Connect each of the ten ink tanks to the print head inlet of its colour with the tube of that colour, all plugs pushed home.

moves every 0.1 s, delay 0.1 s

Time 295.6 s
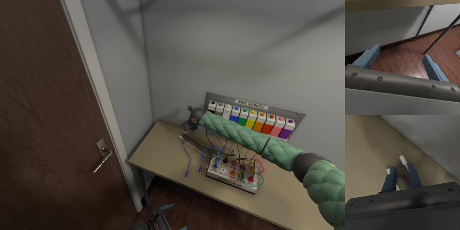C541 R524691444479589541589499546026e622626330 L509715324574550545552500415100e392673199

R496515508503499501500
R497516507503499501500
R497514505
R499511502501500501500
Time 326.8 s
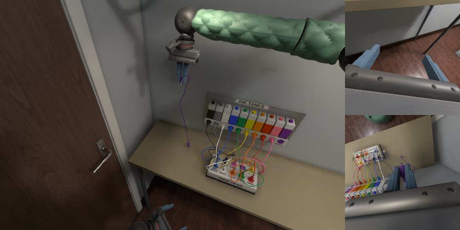C541 R513587408499600497410501544013e625532351 L509714324574550545552500415100e393673198

R527528495525499488500e518494489
R529529493525498488500e518497489
R532530492525498488500e518501489
R536530490525499488500e518505489
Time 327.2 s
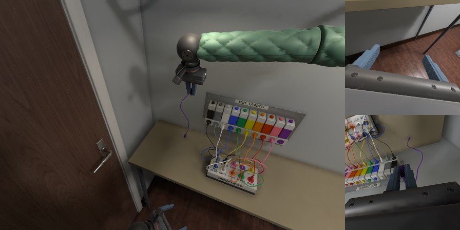C541 R524599407514595529409500542013e632530347 L509714324574550545552500415100e393673199

R540531487525499489500e521509487
R543532484522499490500
R546533481518499492500
R548534478511499495500
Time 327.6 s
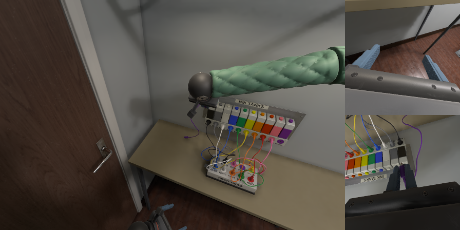C541 R544615400527575560409500541013e645535339 L509714324574550545552500415100e393673199

R549535475
R550534474501500499500e538518467
R549534472
R549534472
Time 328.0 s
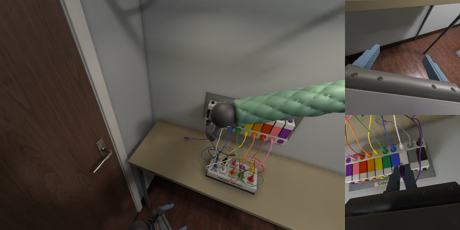C541 R565630390528572564408500540013e661544324 L509714324574550545552500415100e392673199

R547534472
R545535471e532517459
R543537472e529517460
R537539476e522518466
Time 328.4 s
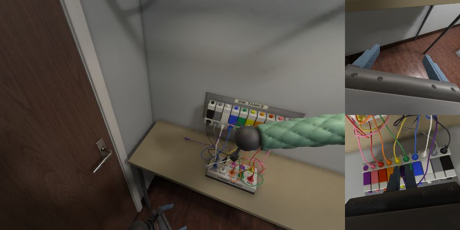C541 R584646378528572564408500540013e675551307 L508714324574550545552500415100e392673199

R528539480
R517536487e509526483
R509532493500499500500e504527489
R504523496e502521493
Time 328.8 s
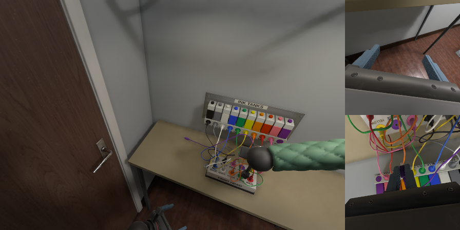C541 R593662373528572563408500540013e680562298 L508714325574550545552500415100e391673200

R501513498e499515497
R499506498
hold
hold
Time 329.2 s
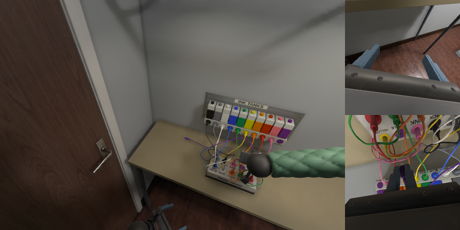C541 R594666372528572564408500539013e680566297 L508715325574550545552500415100e391673200

R499498499
hold
R498498500
hold
R498498500
hold
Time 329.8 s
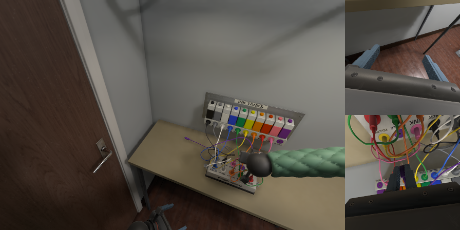C541 R593666373528572564408500539013e680566297 L508715325574550545552500415100e392673200

hold
R500500498
R501503497
R501507496
R500510496
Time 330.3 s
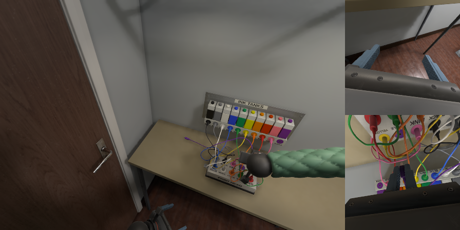C541 R594668372528572564408500539013e680566297 L508715325574550545552500415100e392673200

R499513497
R499514499
R500515499
R499514499
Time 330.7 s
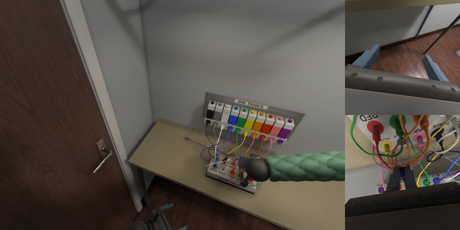C541 R594674372528572564408500540013e679570299 L508715325574550545552500415100e392673200

R498513500
R497512501
R496511502
R495507503
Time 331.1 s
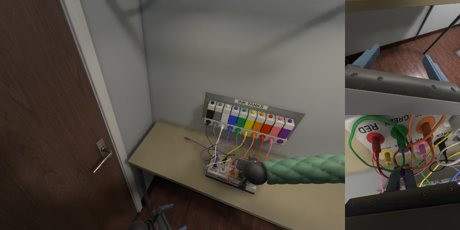C541 R594680372528572564408500539013e677573301 L508715325574550545552500415100e392673200

R495504504
R496501503
R497500501e495500507
hold
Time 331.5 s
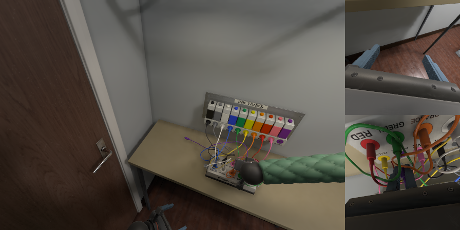C541 R592682374528572564408500540013e676574303 L508715324574550545552500415100e392673200

hold
R499498499
hold
R499501499501500500500
R498507499502500500500
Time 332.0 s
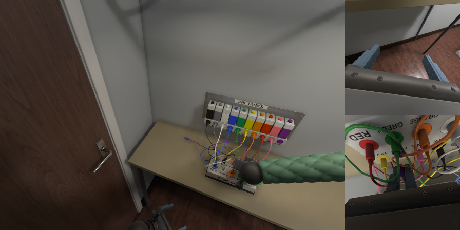C541 R592683374527572564408500539013e676574304 L508715325574550545552500415100e392673200

R498510499503500500500
R499508499
R499506499
R499505500
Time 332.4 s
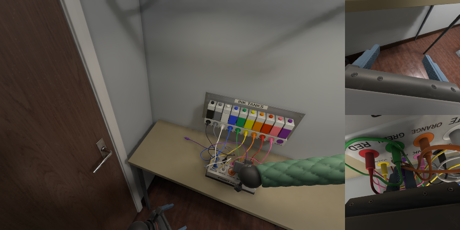C541 R592686374527570566408499539013e675576304 L508715325574550545552500415100e392673200

R499507500500500500500
R499509499499500501500
R499510498
R500508499498501500500
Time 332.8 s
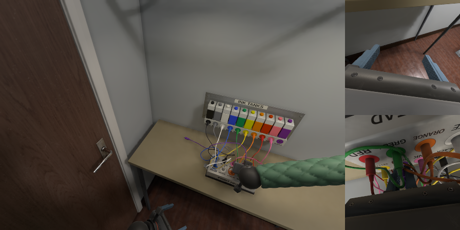C540 R592689374526570566408498539013e675578305 L508715325574550545552500415100e392673200

hold
R499505499
hold
R499503499499500500500
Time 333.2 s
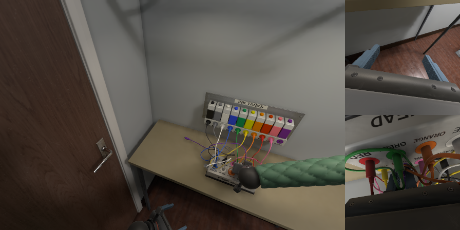C540 R592689374527571565408498540013e674578305 L508715325574550545552500415100e392673200

R500499499500500500500
R500497499501500499500
hold
R499497499500500499510
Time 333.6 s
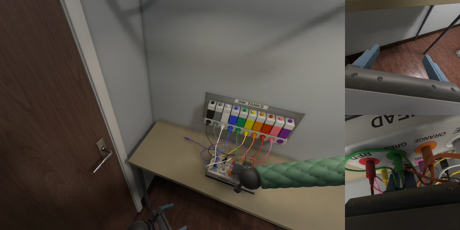C541 R592689374527570566408498539013e674578304 L508714325574550545552500415100e392673200

R499497499500500499507
hold
hold
R499494499
